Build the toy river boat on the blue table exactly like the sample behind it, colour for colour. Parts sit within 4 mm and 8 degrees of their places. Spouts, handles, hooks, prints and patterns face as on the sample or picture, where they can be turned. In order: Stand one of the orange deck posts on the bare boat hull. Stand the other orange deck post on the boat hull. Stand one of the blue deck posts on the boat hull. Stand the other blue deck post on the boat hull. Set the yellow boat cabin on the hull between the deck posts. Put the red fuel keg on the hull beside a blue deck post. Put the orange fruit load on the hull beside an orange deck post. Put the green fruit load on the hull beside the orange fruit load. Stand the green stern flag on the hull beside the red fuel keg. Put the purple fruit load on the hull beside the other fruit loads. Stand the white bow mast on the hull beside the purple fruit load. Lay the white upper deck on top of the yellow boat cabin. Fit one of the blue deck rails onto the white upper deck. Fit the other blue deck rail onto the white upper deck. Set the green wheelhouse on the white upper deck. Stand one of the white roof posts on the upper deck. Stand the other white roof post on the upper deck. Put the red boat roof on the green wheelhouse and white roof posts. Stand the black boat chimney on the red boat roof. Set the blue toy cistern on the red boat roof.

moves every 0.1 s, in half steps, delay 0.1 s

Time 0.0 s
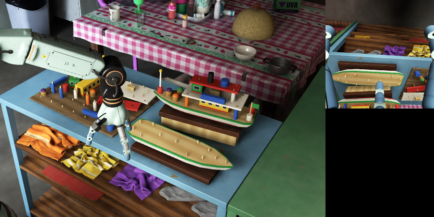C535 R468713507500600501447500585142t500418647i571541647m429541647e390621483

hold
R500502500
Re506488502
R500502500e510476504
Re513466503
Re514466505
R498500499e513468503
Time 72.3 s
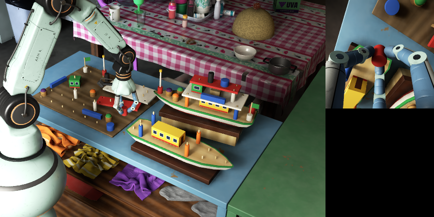C535 R469746597499600501554500584020t500482646i515508646m483509646e420619565

R539514459
R524518476
R512512489
hold
R500500500
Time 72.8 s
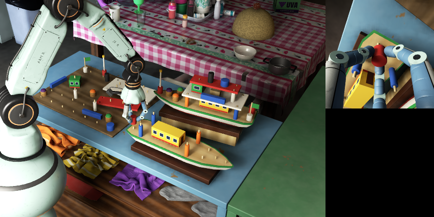C535 R477749589499600500554500584020t500482646i515508646m483509646e427622563

R498500499498500499500
R500500500
hold
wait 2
R498502499
R500506497
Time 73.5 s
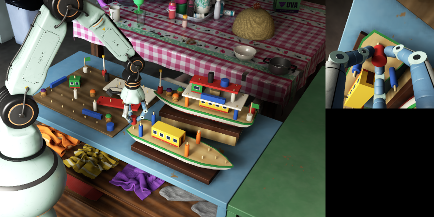C535 R477749589500600500554500584020t500482646i515508646m484509646e426622563

R500510497
R500510500
R500510500
R500508500
R500508500
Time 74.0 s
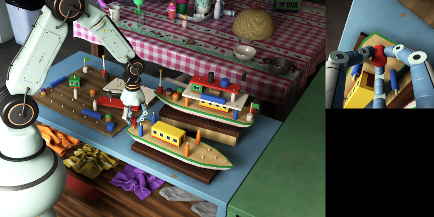C535 R477752589500600500554500584020t500482646i515508646m484509646e428623563

R500510500
R500510500
R500508500t500509496i491493495
R500508500
R500510500
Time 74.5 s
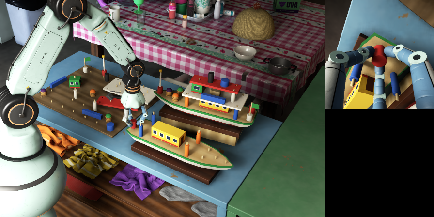C535 R477754589500600500554500584020t500482646i515508646m484509646e429624564

R500510500
R500510500
R500508500
hold
R500500500
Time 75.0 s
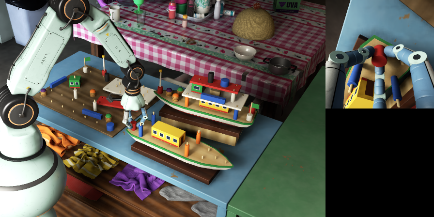C535 R477757589500600500554500584020t500482646i515508646m484509646e431625565

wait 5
Rt500506497i494495497m507496497
Rt500501499i499499499m502499499
Rt500498500i501501500m499501500
Rt500497500i503502500m497502500
Rt500496500i503502500m497502500
hold
Ri503502500
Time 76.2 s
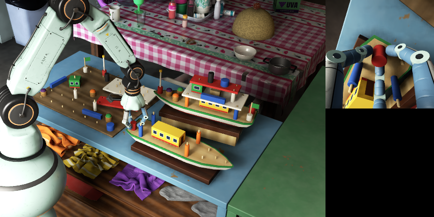C535 R477757589500600500554500584027t500478646i518510647m481511646e431625565

hold
R500494500
R499476502
R495458509t500495500i505503500m495502500
R481452528
R467458553
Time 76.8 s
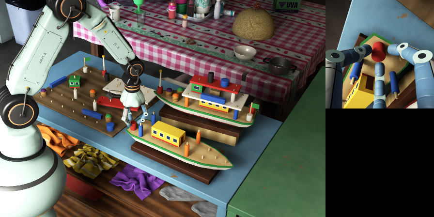C535 R476752589500600500554500584032t500476646i521512647m479512646e427622564

R454478574
R446496583
R443506589
R443508589
R444512584
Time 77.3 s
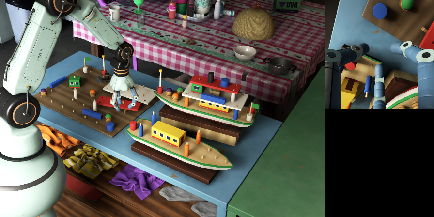C535 R463747609500600499554501584041t500472646i525514647m475514646e419621570

R443514586502502501500
R445514587
R445518587
R444520584503500500500
R446522583
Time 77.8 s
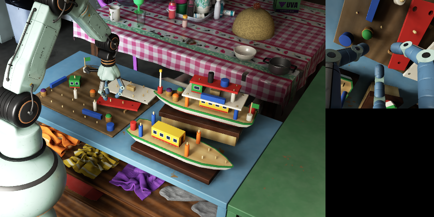C535 R448750633500600499555501583041t500472646i525514647m475514646e415626582

R446524583
R446526586
R446526583
R450526578
R457526566
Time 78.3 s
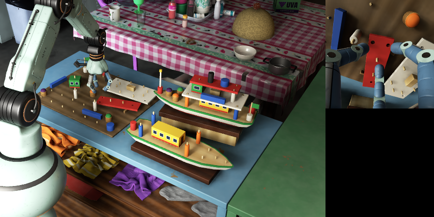C535 R432757656500600500555500583041t500472646i525514647m475514646e410635597

R465524555
R473522540
R482520527
R492510512502500501500
hold
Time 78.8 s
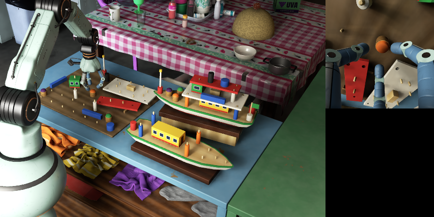C535 R423763670500600500555500583041t500472646i525514647m475514646e407644607

R501500498
hold
R500504500
R502514501
R503524503
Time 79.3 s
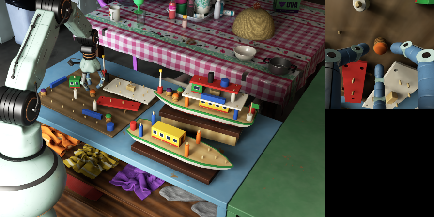C535 R423764671500600500555500583041t500472646i525514647m475514646e407645607

R503528503
R502526501
R500522500
R500518500
R500512500
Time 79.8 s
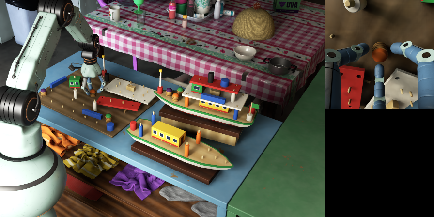C535 R423771671499600500555500583041t500472646i525514647m475514646e408649610

R500508500
hold
hold
Rt500504500i496498500m504498500
hold
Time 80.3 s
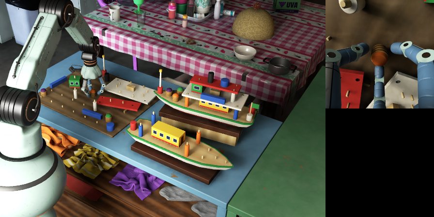C535 R424773671500600500555500583041t500472646i525514647m475514646e408650610

Rt500504500i496498500m504498500
Rt500504500i496497500m504498500
Rt500504500i496497500m504498500
Rt500504500i496497500m504498500
Rt500504500i495498500m504498500
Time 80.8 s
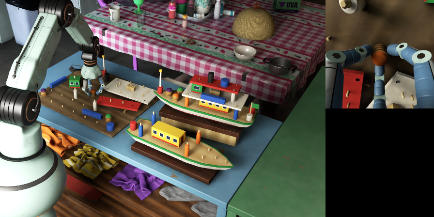C535 R423773671500600500555500583027t500479646i519511647m481511646e408650610

Rt500501500i498499499m502499499
Rt500504498i494497497m506497497
R500502500t500507497i490494495m510495495
Rt500508496i489494494m511494495
hold
hold
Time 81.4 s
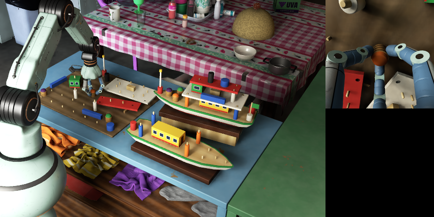C535 R424773671500600500555500583024t500480646i518510646m482510646e408650610

R504478495i490494495
R511458488500502500500
R526448467
R545446446500502500500
R559450430500504500500
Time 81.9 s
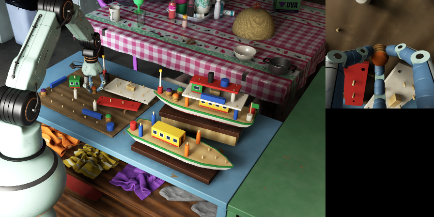C535 R426765668500600501556500583024t500480646i517510646m482510646e409644606

R566456422500504500500
R567460421500504500500
R569462419497506500500
R570464420
R572464422498504499500
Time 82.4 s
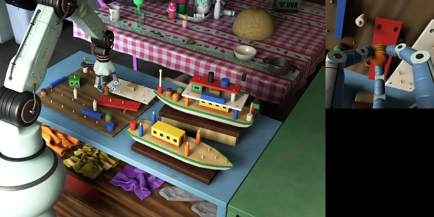C535 R444753647499600501559499581024t500480646i517510646m482510646e415631590

R572464422498504499500
R572464422498504499500
R573466423498506499500
R575466424
R573468426497504500500
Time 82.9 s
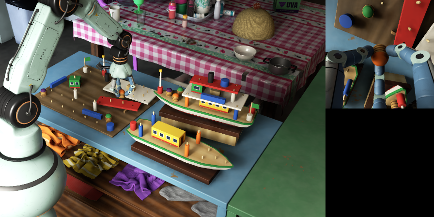C535 R464743625500600501563499578024t500480646i517510646m482510646e420624576

R575468427497506500500
R578470427
R580470427498504499500
R581472430498504499500
R582478431500506500500
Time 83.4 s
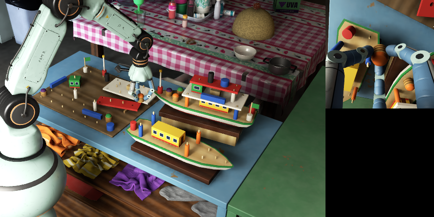C535 R485734605500600501566500575024t500480646i517510646m482510646e426622566

R585490431500506500500
R586498429498504499500
R588504431498504499500
R588508433498506499500
R588510433
